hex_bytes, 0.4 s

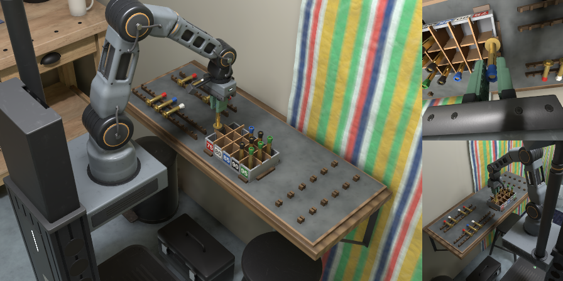R 33 1042 1397, -2 100 -1, -66 0 75, 15. Base. Camera 1216, 1 65 76, 100 -1 0

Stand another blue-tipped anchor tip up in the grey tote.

7364207ED80380D800E63800800800
